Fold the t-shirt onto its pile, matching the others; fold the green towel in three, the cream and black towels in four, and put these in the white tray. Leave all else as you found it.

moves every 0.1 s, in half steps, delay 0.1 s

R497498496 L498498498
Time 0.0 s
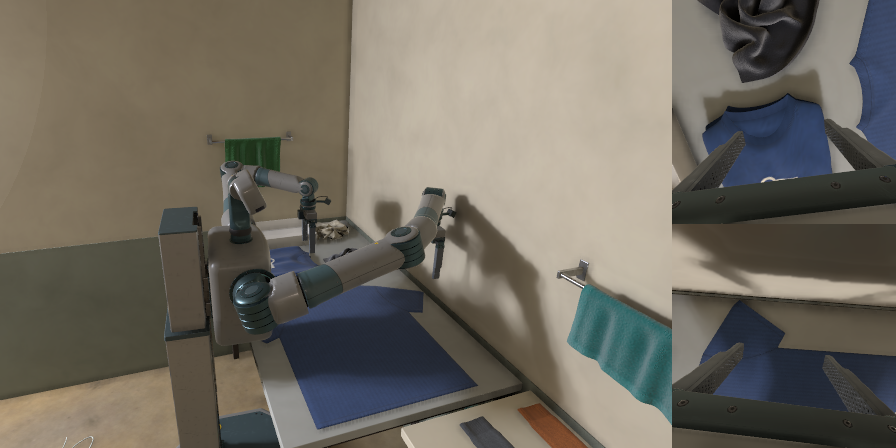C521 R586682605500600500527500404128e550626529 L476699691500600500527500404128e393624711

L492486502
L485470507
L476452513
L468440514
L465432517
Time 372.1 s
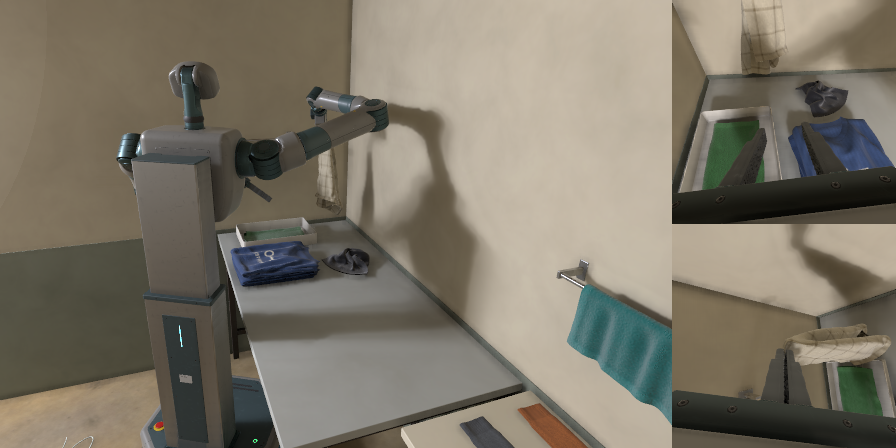C521 R492587773513565575499576435003e537552657 L428662744578562508525481405057e294639720

hold
hold
hold
hold
hold
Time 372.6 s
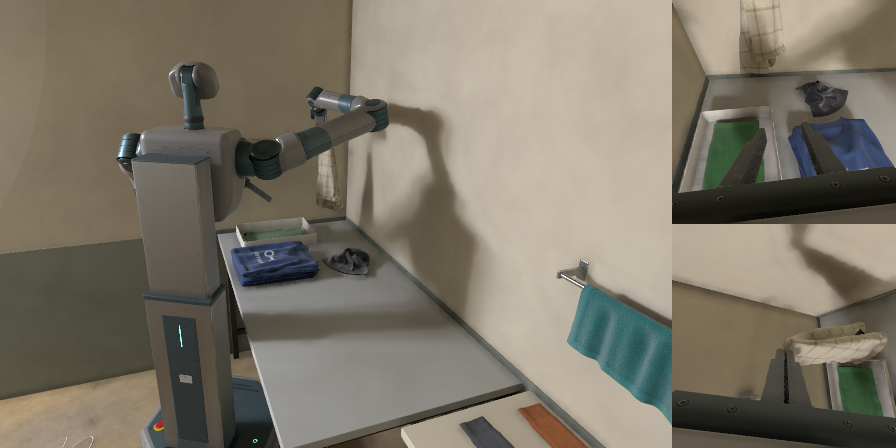C521 R492587773513565575499576435003e537552657 L428662744578562508525481405057e294639720

hold
hold
hold
hold
hold
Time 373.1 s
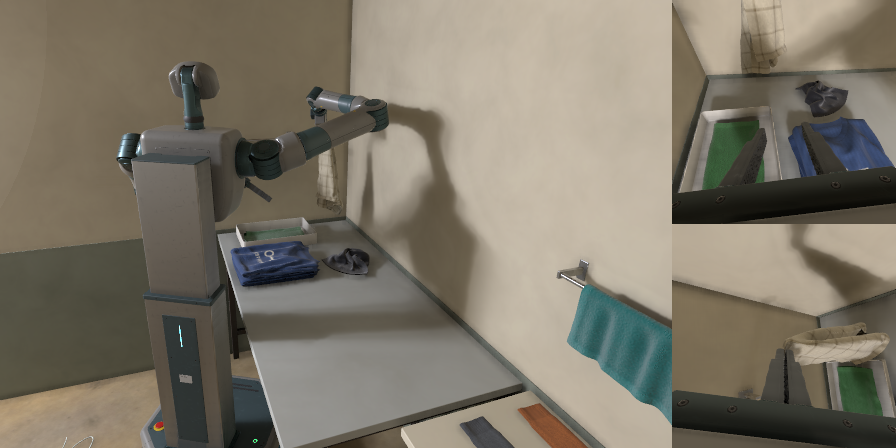C521 R492587773513565575499576435003e537552657 L428662744578562508525481405057e294639720

hold
hold
hold
hold
hold
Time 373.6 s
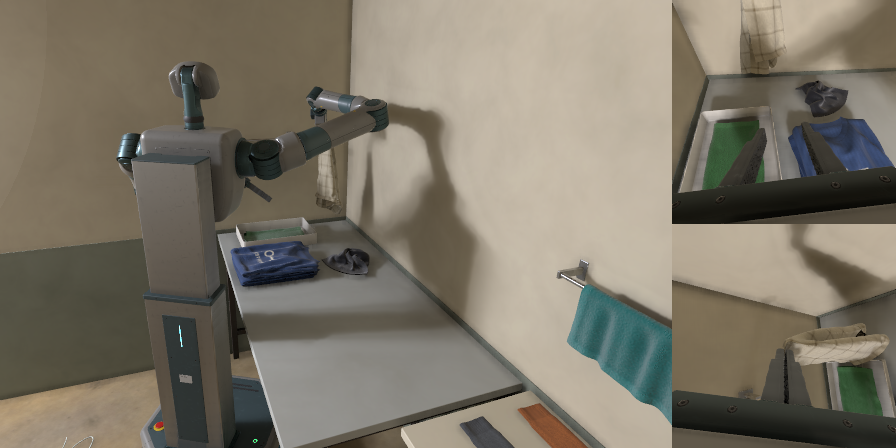C521 R492587773513565575499576435003e537552657 L428662744578562508525481405057e294639720

hold
hold
hold
hold
B500500499
B498498494
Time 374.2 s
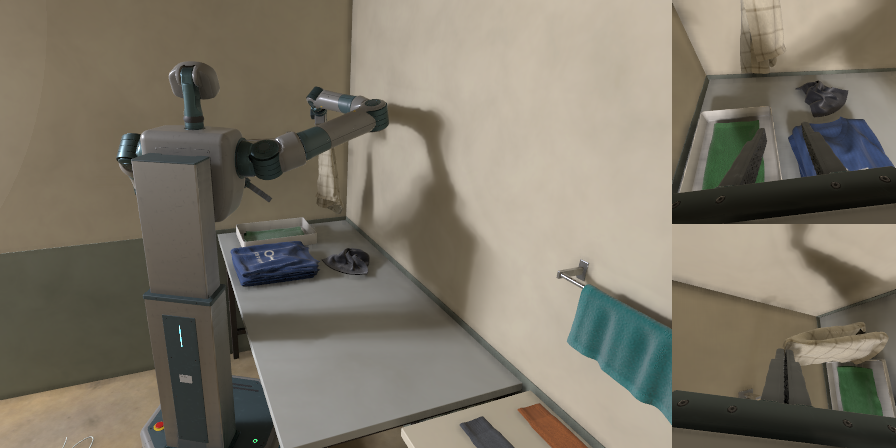C521 R492587773513565575499576435003e537552656 L428662744578562508525481405057e294639720

B495494485
B492490476
B489487467
B486485458
B483482450
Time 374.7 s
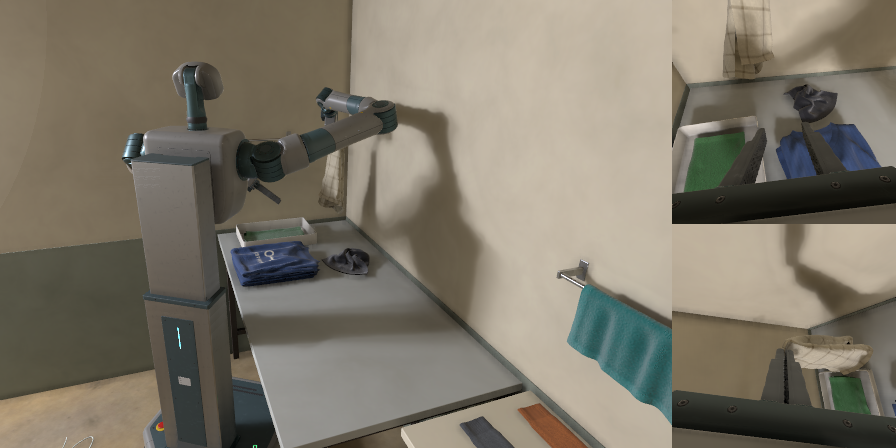C521 R510587759519565574494576435003e543552642 L443662735579562501517481403057e305639722

B480479443
B478477437
B477476431
B475474427
B473473424
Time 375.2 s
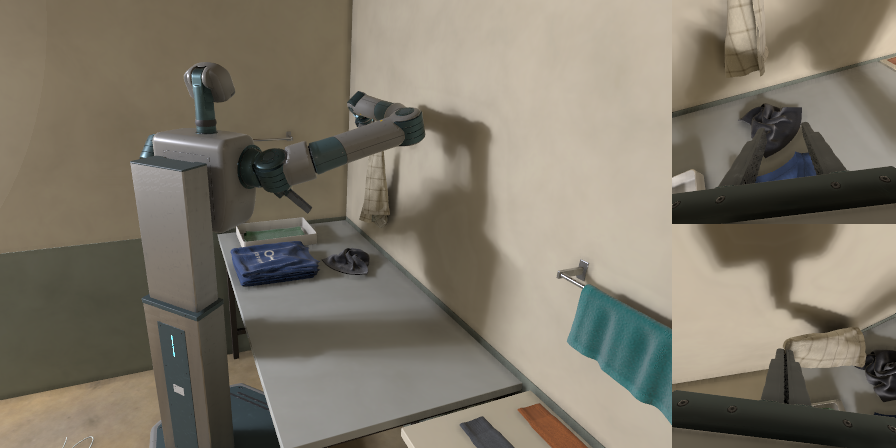C521 R556587704538565566477576439003e557552578 L485662698576562481491481402057e352639722

B472472421
B472471419
B473471419
B473472421
L496498501 B473473423
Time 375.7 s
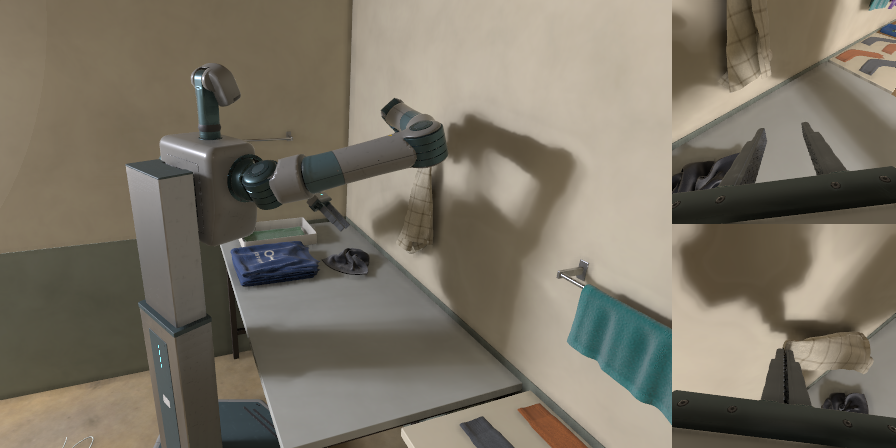C521 R587587635554565553461576448003e555552522 L517662649568562461464481408057e390639711

B474474426
B476476430
B478477436
B481479442
B483481449
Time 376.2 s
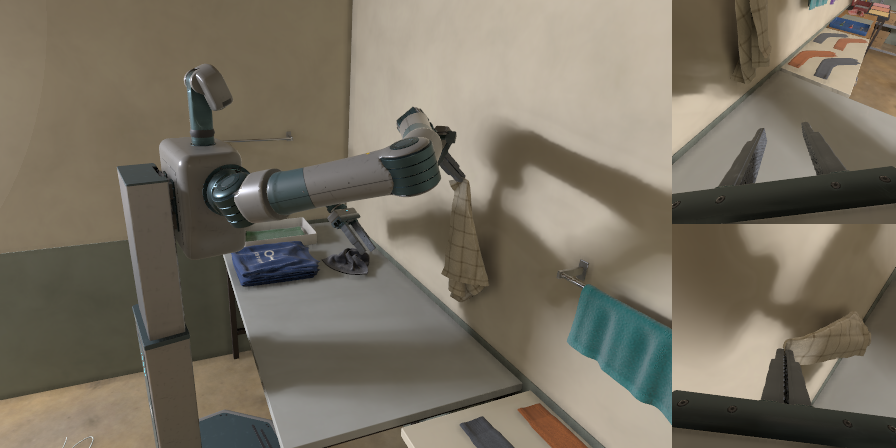C521 R597587559567565536448576461003e532552453 L535662592554562443440481422057e435639684

B486484456
B488487465
B491491474
B494494483
B498497492
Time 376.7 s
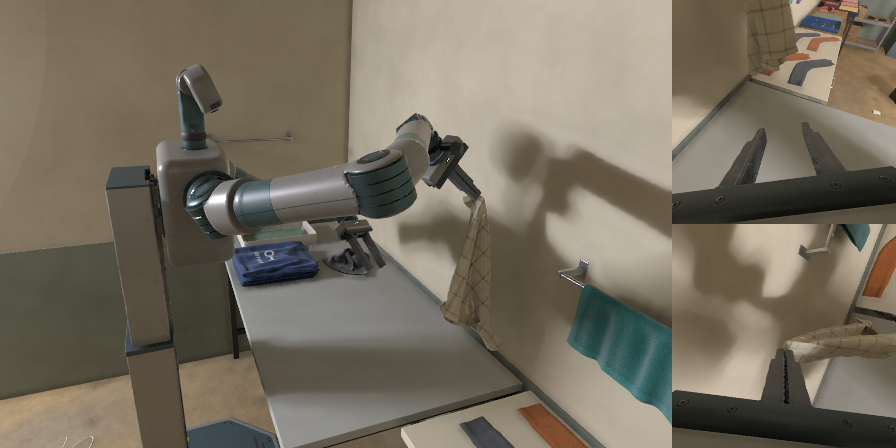C521 R594587526571565527443576468003e517552429 L537662566547562437431481430057e449639670

hold
hold
hold
hold
hold
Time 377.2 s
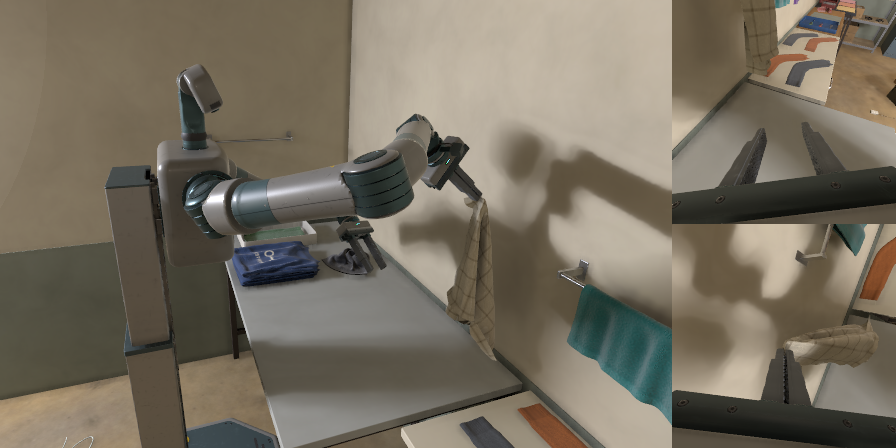C521 R595588526571565527443576468003e517552428 L537662566546562437431481431057e449639670

hold
hold
hold
hold
hold
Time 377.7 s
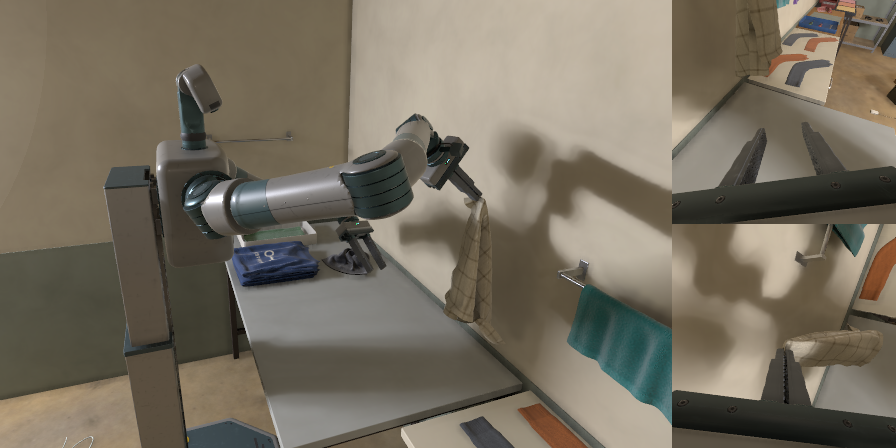C521 R595587525571565527443576468003e516552428 L537662566546562437431481431057e449639670

hold
hold
hold
hold
hold
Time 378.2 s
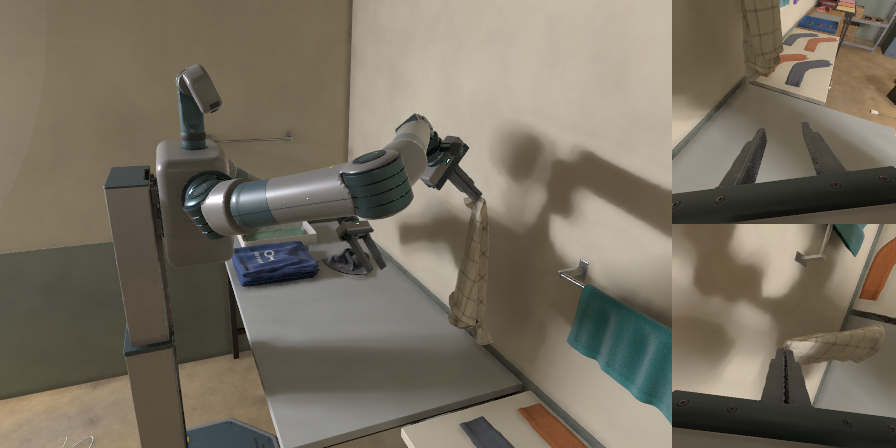C521 R595587525571565527443576468003e516552428 L537662566547562437431481431057e449639670

hold
hold
hold
hold
hold
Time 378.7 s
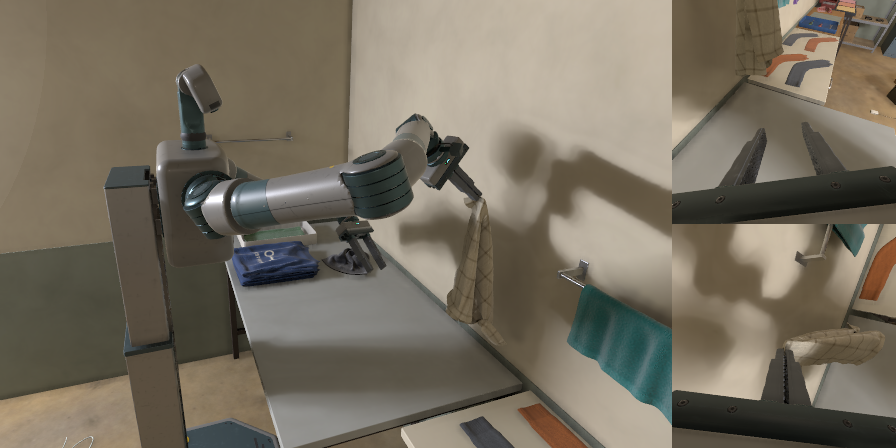C521 R595587525571565527443576468003e516552428 L537662566547562437431481431057e449639670

hold
hold
hold
hold
hold
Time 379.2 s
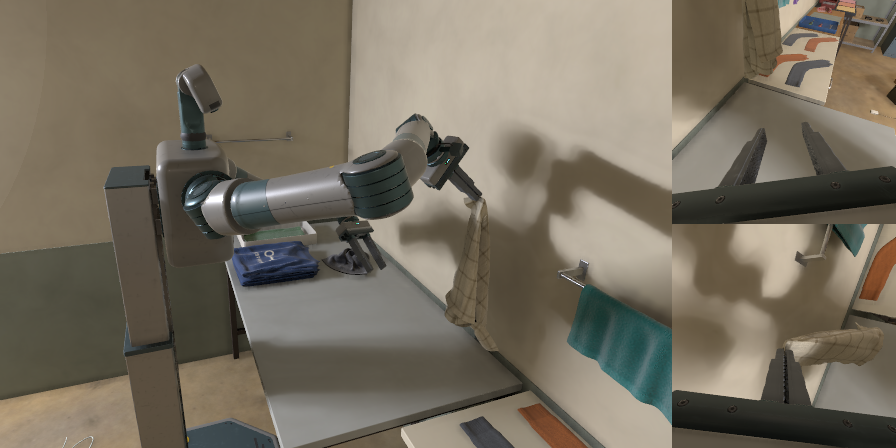C521 R595587525571565527443576468003e516552428 L537662566547562437431481431057e449639670

hold
hold
hold
hold
hold
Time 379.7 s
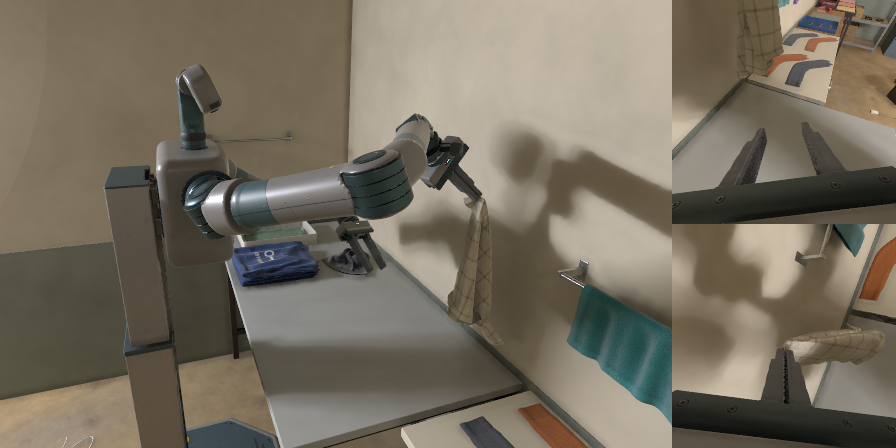C521 R595587525571565527443576468003e516552428 L537662566547562437431481431057e449639670

hold
hold
hold
hold
hold
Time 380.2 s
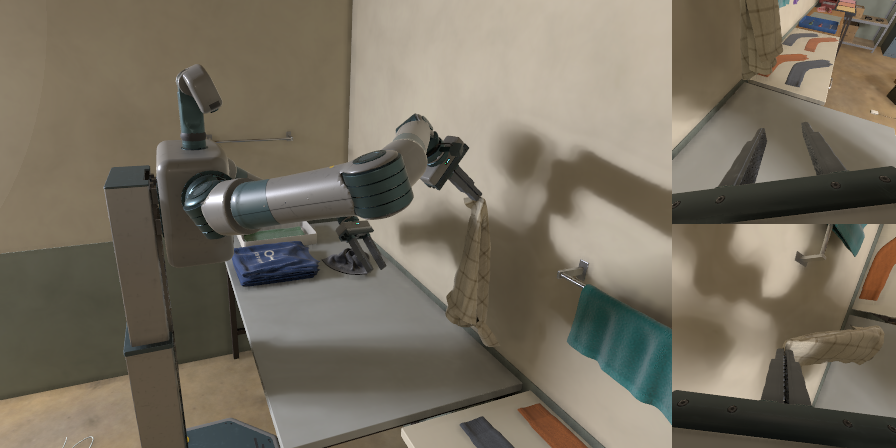C521 R595587525571565527443576468003e516552428 L537662566547562437431481431057e449639670

hold
hold
hold
hold
hold
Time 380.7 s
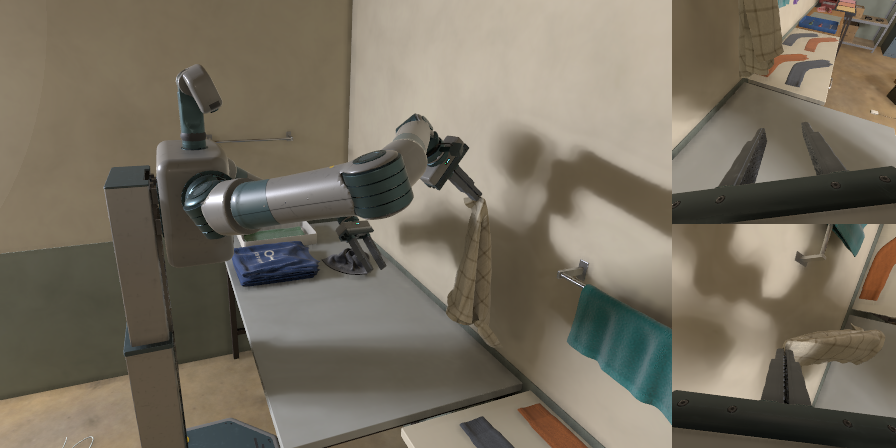C521 R595587525571565527443576468003e516552428 L537662566547562437431481431057e449639670

hold
hold
hold
hold
hold
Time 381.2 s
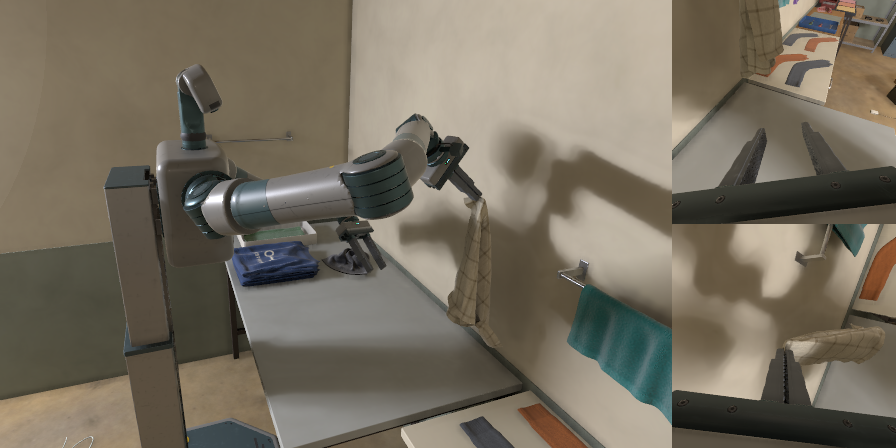C521 R595587525571565527443576468003e516552428 L537662566547562437431481431057e449639670

hold
R486494511500494500500 L493492507497500496500
R475492519500486500500 L490488514496502491500
R465490529500480500500 L488482523493502487500
R456488535500476500500 L487480527493502485500
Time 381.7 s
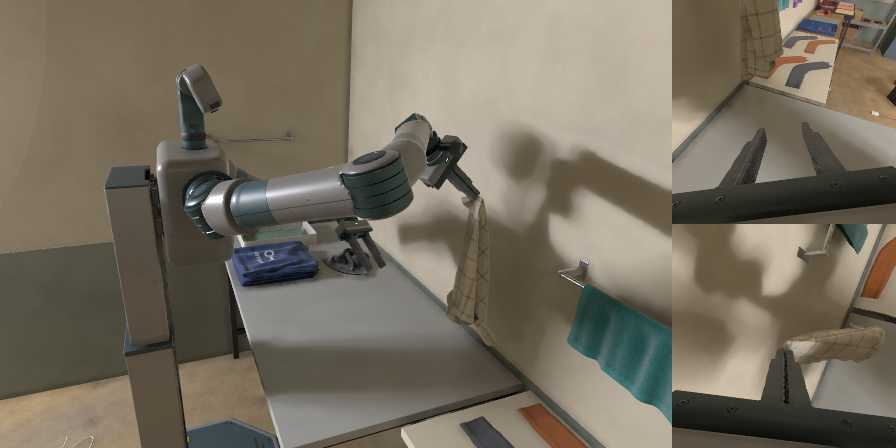C521 R593587527570565530445576465003e516552428 L537661567548560436430482431057e448639671

R449488542500470500500 L486478531490502481500
R442488548500466500500 L484476536490504480500
R435488553500462500500 L484478542487504476500
R427490555500458500500e495500493 L482480544487504474500
R423490555500456500500 L480482545485504472500
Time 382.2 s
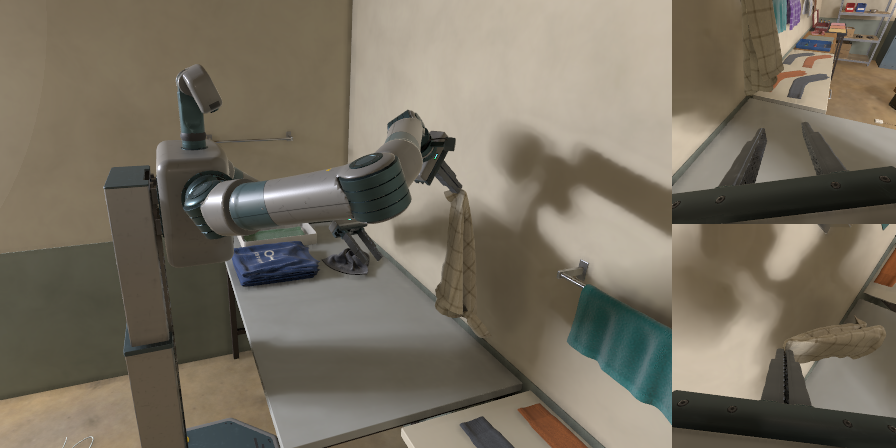C521 R583585536562565544453576454003e515553426 L534657574554549431426487434057e438640677

R421492554500456500500 L480484545485504472503
R422494550500456500500 L482488544487504474500
R425496547502460500500 L484490542487504476500
R432496539502464500500 L485492538488504478500
R439496534500468500500 L486492533490502480500
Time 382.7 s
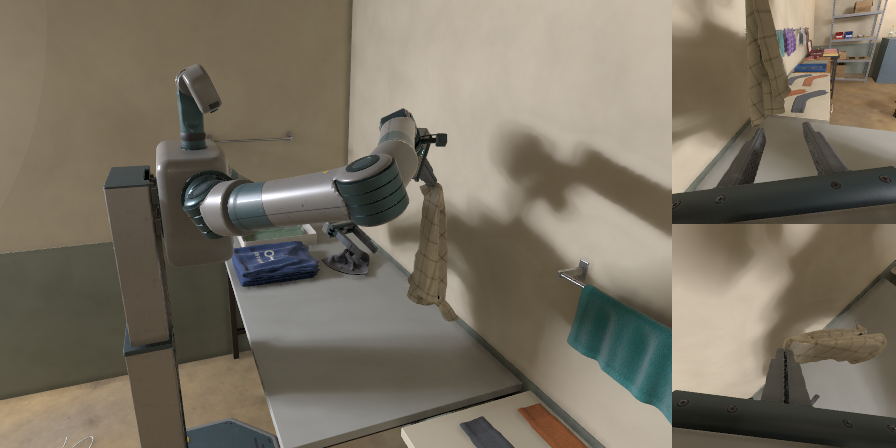C521 R568584546547565560469576443003e514554424 L531655582558532425423495437060e425640684

R446496529500472500500 L487492529490500481500
R454498523500476500500 L488494525493500485500
R468498516500484500500 Le482506501
R481498508500490500500 L496496509497500494500
hold
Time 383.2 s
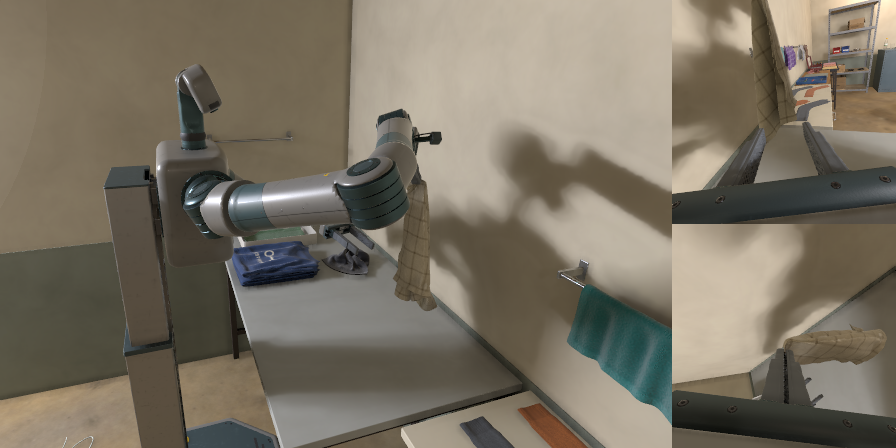C521 R559584551536565567479576438003e515555424 L529654588561522424422499438060e417641686

hold
hold
hold
hold
hold
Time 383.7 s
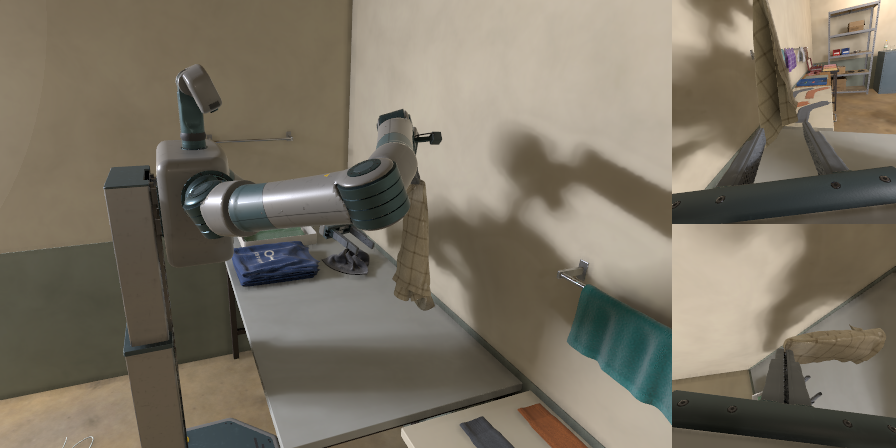C521 R558584551535565568480576438003e515555424 L529654588561521424422500438060e416642686

R498498500 L497498496
hold
L497498496
hold
hold
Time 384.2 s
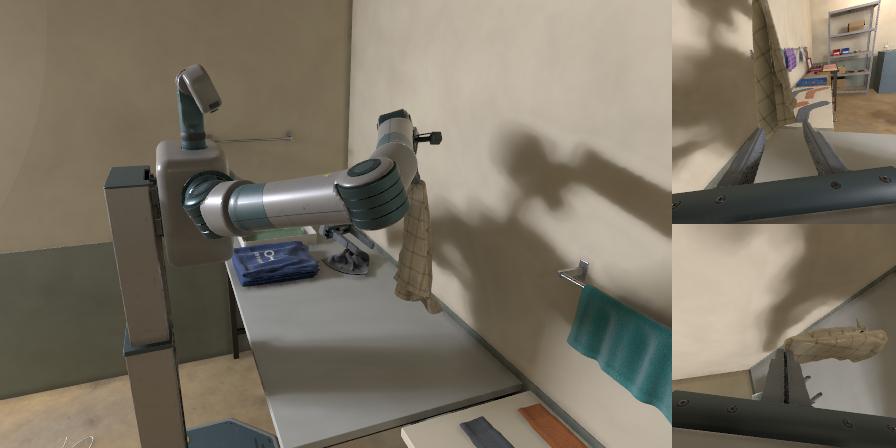C521 R559584551535565568480576438003e515555424 L529654588561521424422500438060e416642686

hold
hold
hold
hold
hold
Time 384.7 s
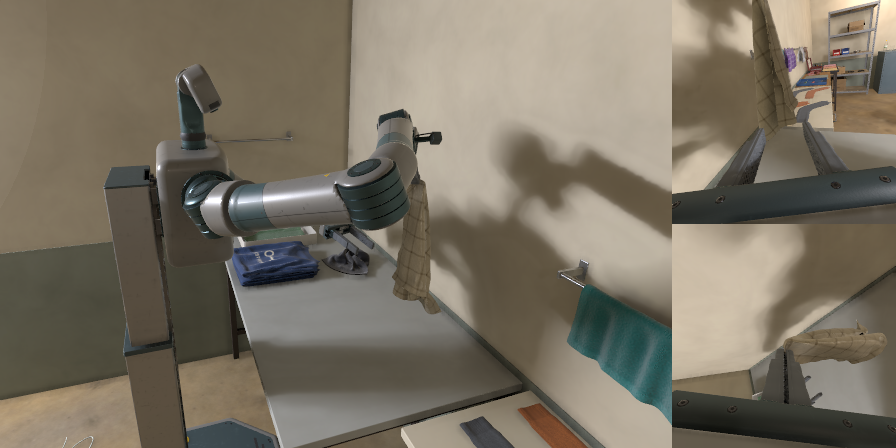C521 R559584551535565568480576438003e515555424 L529654588561521424422500438060e416642686

hold
hold
hold
hold
hold
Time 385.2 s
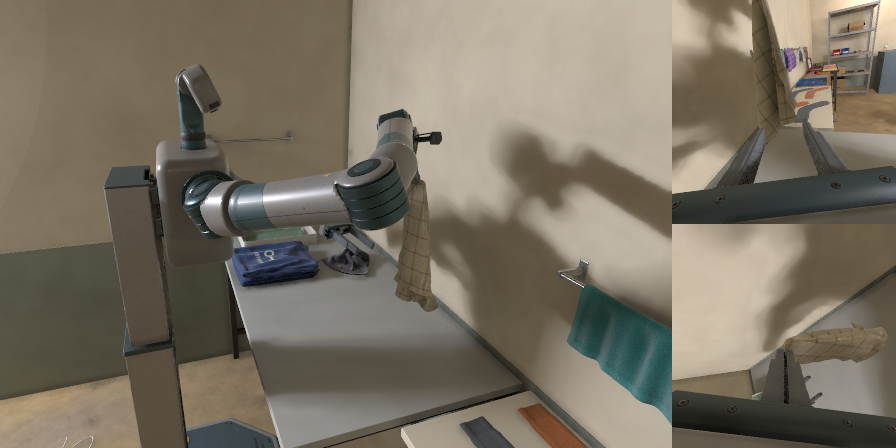C521 R559584551535565568480576438003e515555424 L529654588561521424422500438060e416642686

hold
hold
hold
hold
hold
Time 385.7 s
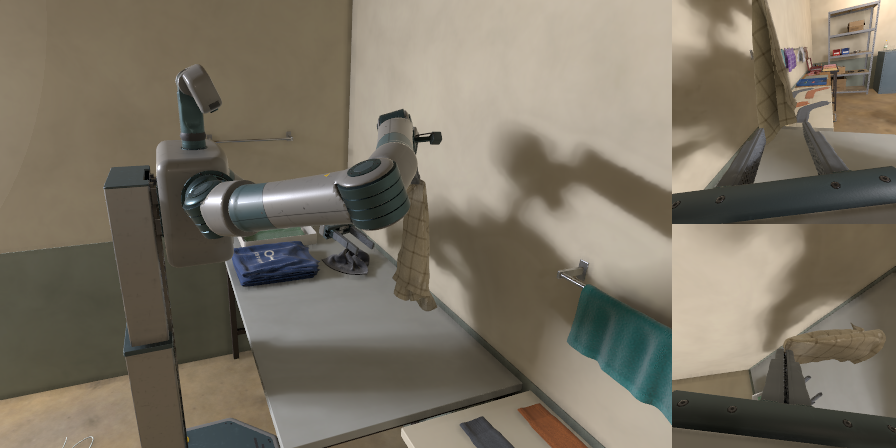C521 R559584551535565568480576438003e515555424 L529654588561521424422500438060e416642686

hold
hold
hold
hold
hold
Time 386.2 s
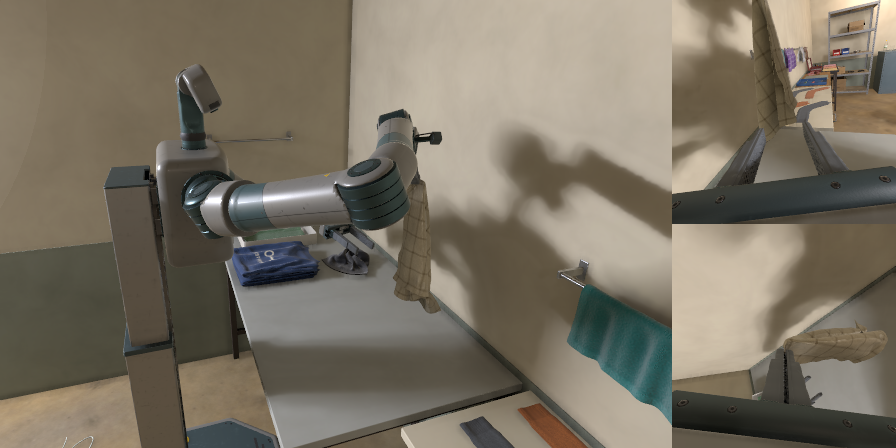C521 R559584551535565568480576438003e515555424 L529654588561521424422500438060e416642686

hold
hold
hold
R496498501498496500500 L498500498500502500500
R498498500498490502500 L499500496
R498498500496484503500e505500507 L501502496500504500500
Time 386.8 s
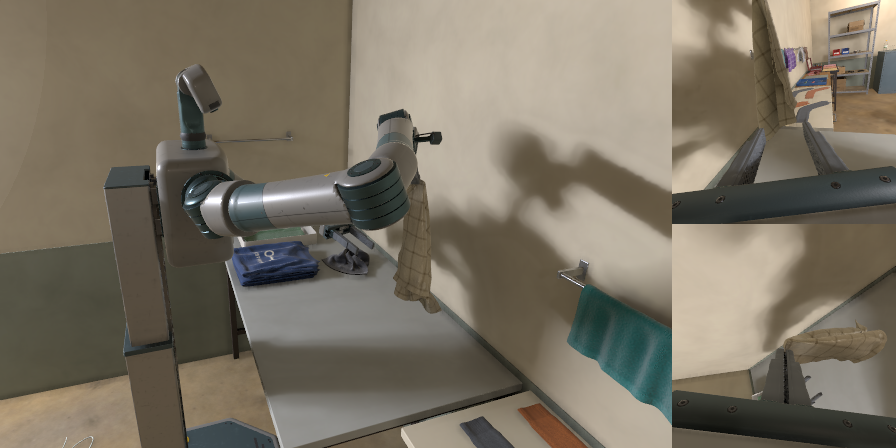C521 R559584551535565568480576438003e515555424 L529654588561521423422500438060e416642685

R498498500497482505500 L501504496500504500497
R498498500495480505500 L501504496
R498498498495478505500 L501506494502504500500
R496496501495474505500 L501504494500504500500
R496498499493472505500 L503506493500504498500
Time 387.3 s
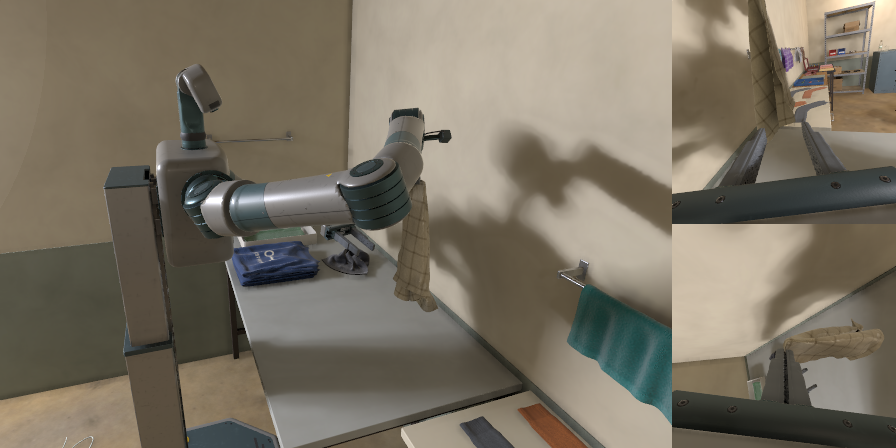C521 R559584551524568569485573433003e516556425 L529655587559521422420500440057e417643684

R498498500493470505500 L503506493500506500500
R498498498491468508500 L505508493500506500497
R496498501491466508500 L505508493500506500500
R494498501491464508500 L504510491500506500500
R494496501491464504500 L502508491500506500500
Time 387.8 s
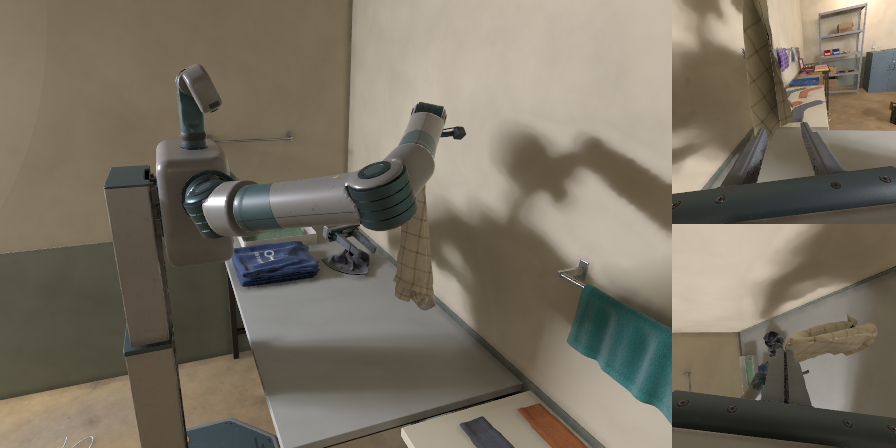C521 R559584551507572569497569428003e520557430 L531657585556521420418500443054e419646682

R496496501490464502500 L502508491500506500497
R496496499489464498500e524492548 L503508493502506500500
R496498499489464498500 L505508493502506498500
R496498501489466496500 L505508493500506498500
R496498501489468498500 L503508493500506500500
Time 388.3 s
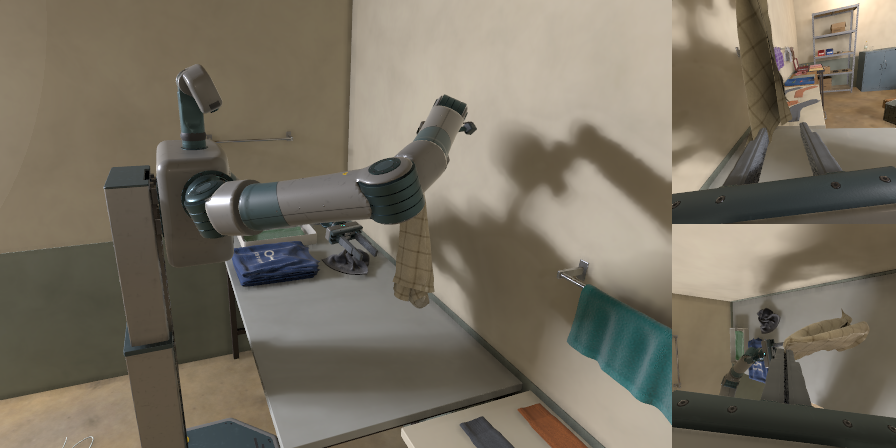C521 R559584551487577562517563424003e525557440 L532659584552521417415500447051e421649679

R496498501491472498500 L503508493500506500500
R498498498491474498500 L501506494500504500497
R498498500493476497500 L503504493500504500500
R496498501493478497500 L501504494
R496498501493482497500 L501504496500504500500
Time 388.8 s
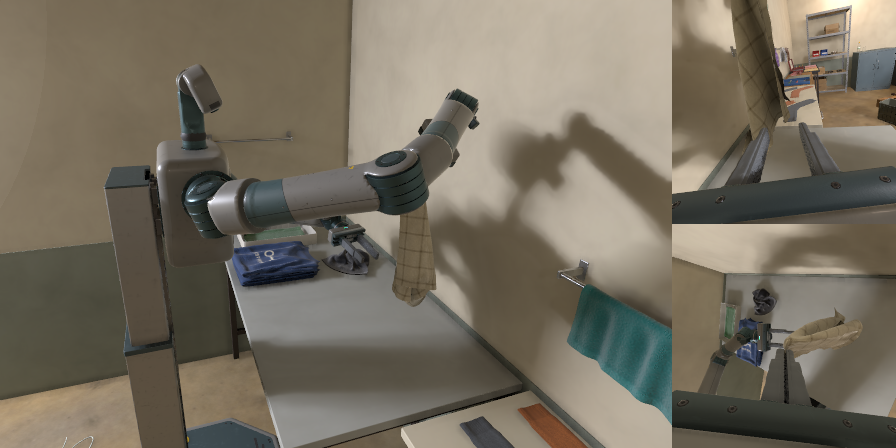C521 R559584551478581555531559425003e528556447 L533661583549521416414500449048e423650677

R496498499496484499500 L501502496
R496498499496488499500 L500502498
hold
hold
hold
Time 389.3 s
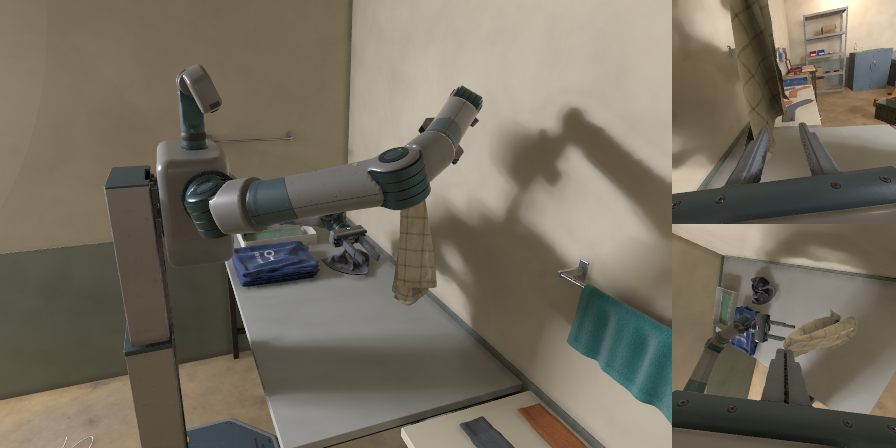C521 R558584551473583549539556427003e529555452 L533661582548521415413500451048e424651676

hold
R498498500 L498498498
hold
hold
hold
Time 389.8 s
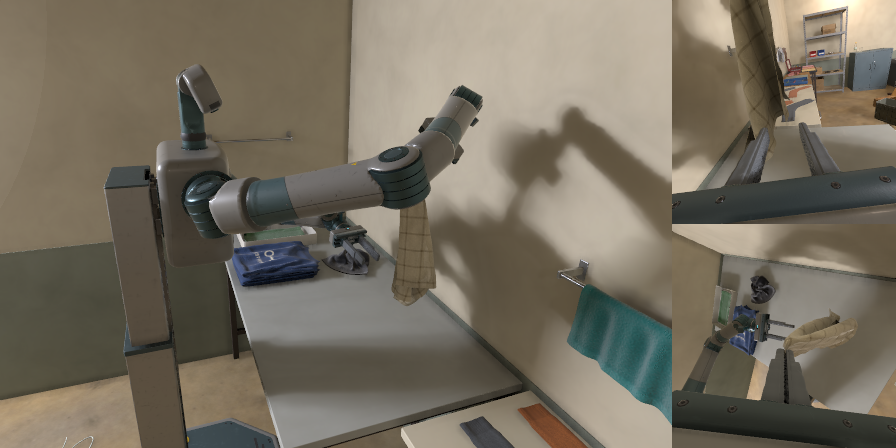C521 R558584551473583549539556427003e529555452 L533662582548521415413500451048e424651676

hold
hold
hold
hold
hold
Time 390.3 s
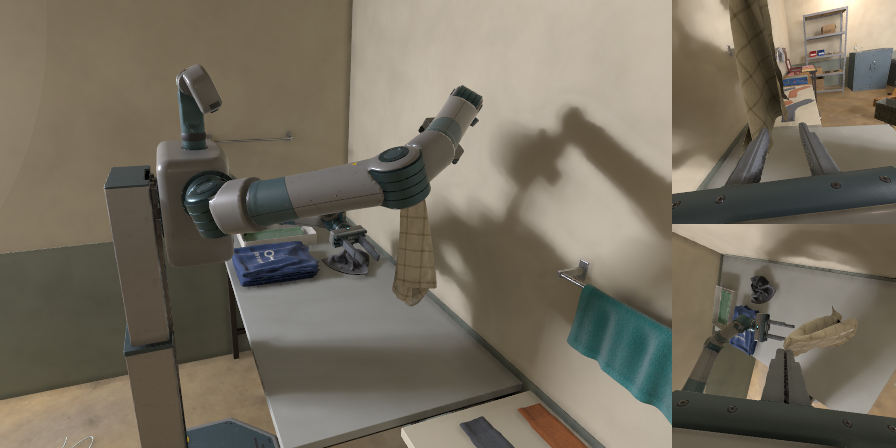C521 R559584551473583549539556427003e529555452 L533661582548521415413500451048e424651676

hold
hold
hold
hold
hold
hold
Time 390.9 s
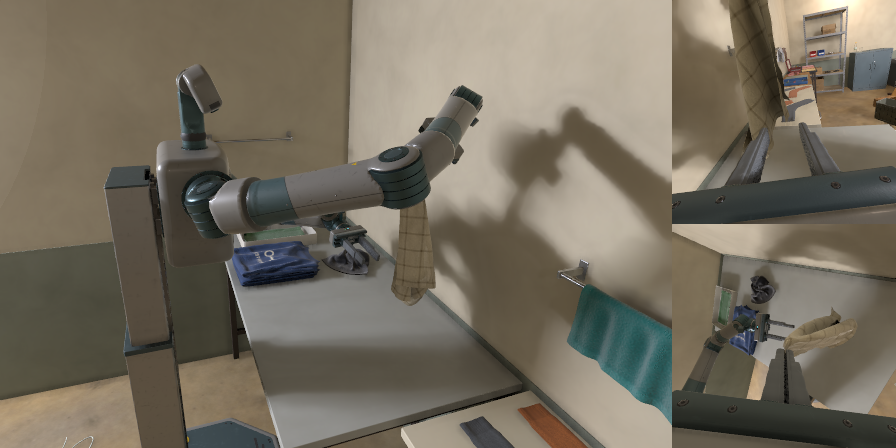C521 R559584551473583549539556427003e529555452 L533661582548521415413500451048e424651676

hold
hold
hold
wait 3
L502500489
L508502478500500500497
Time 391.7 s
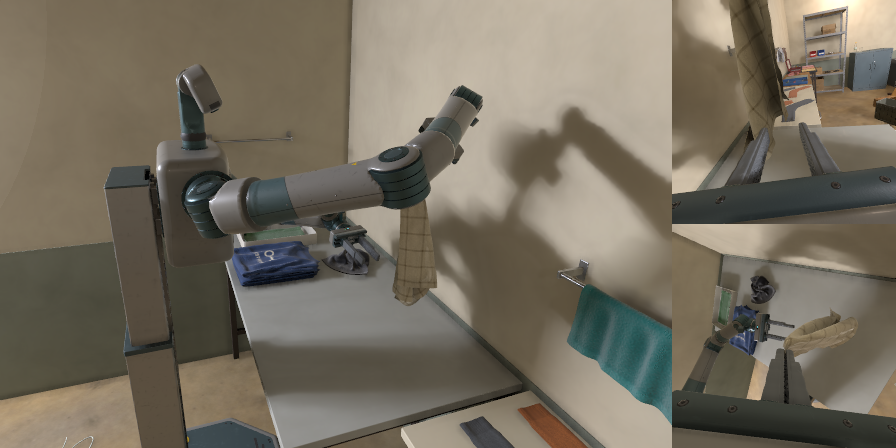C521 R559584551473583549539556427003e529555452 L534662582548521415413500451048e424651676

L514504467
L519506460e537504479
L524508453
L526508446
R496498501502500500500 L529510439
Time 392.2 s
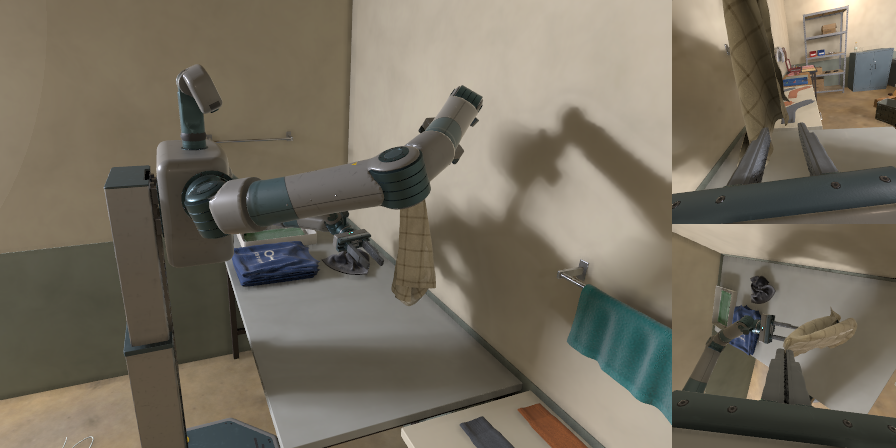C521 R559584551473583549539556427003e529555452 L537663575548521415413500451045e429652673

L532512435502500500496
L534512430
R498498498 L535514430
L532514433e550508452
L531512439e546506454
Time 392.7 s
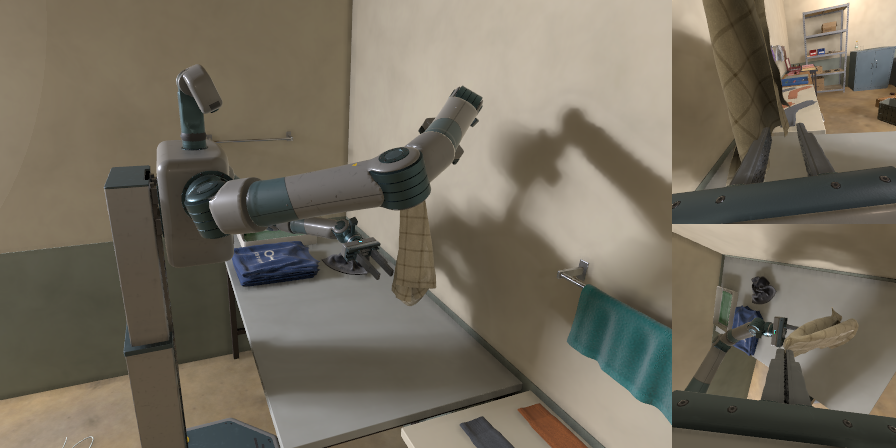C521 R559584551473583550539556427003e529555452 L545666560548521415413500451041e440655663

L528510446e541506458
L526510452500498500497e537506460
L520508457e532506463
L516508464e527506468
L510504476e518504476
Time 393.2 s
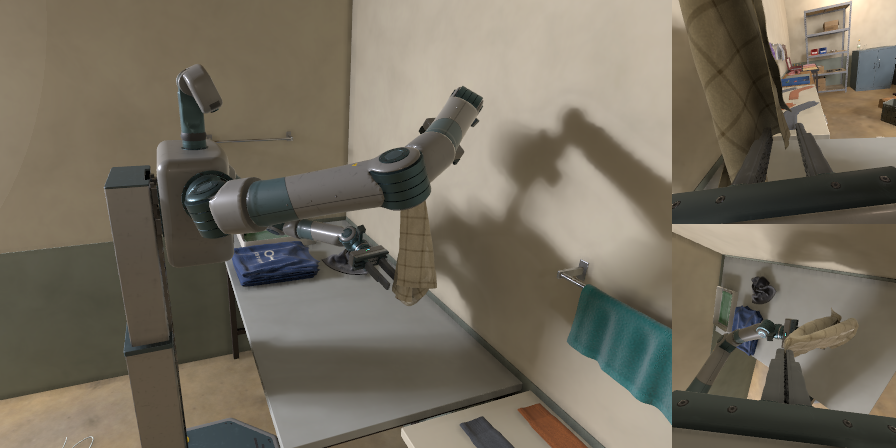C521 R559584551473583550539556427003e529555452 L550668551548521415413500451038e446655657

Le511502486
hold
hold
hold
hold
L500498498500500500490
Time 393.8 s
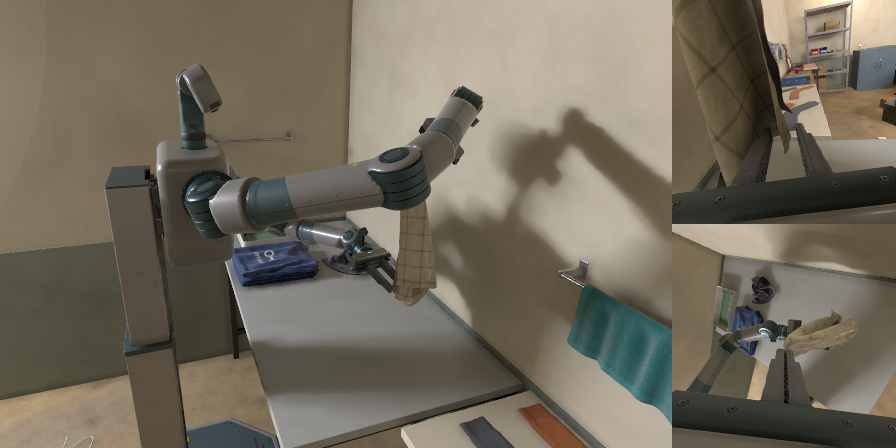C521 R559584551473583550539556427003e529555452 L551669549548521415413500451038e448656654

L499498496500500500476
L501498494
hold
L499498496
hold
